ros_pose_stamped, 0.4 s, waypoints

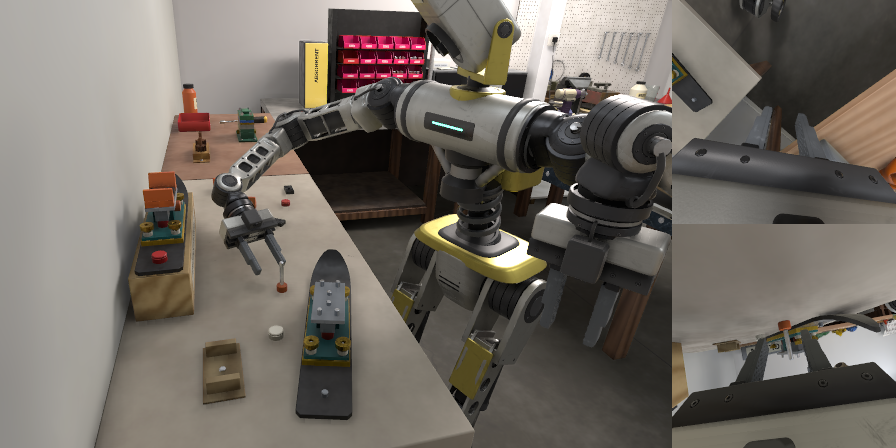R 403 -173 38, -2 87 -50, -100 -2 0, 46. L 334 388 216, -1 0 -100, -21 98 0, 34. Base. Camera 786 555 514, -55 -72 -42, -81 59 3
right_pose: {position: {x: 0.4032, y: -0.1726, z: 0.0384}, orientation: {x: -0.617, y: 0.607, z: 0.359, w: 0.349}}
right_gripper: {position: 0.0461}
left_pose: {position: {x: 0.3341, y: 0.3882, z: 0.2158}, orientation: {x: 0.106, y: -0.994, z: 0.001, w: 0.004}}
left_gripper: {position: 0.0342}
base: {forward: 0.0000, left: 0.0000, turn_left: 0.000}

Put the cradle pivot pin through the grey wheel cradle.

right_pose: {position: {x: 0.4000, y: -0.1272, z: 0.0158}, orientation: {x: -0.621, y: 0.606, z: 0.356, w: 0.348}}
left_pose: {position: {x: 0.3341, y: 0.3881, z: 0.2158}, orientation: {x: 0.106, y: -0.994, z: 0.001, w: 0.004}}
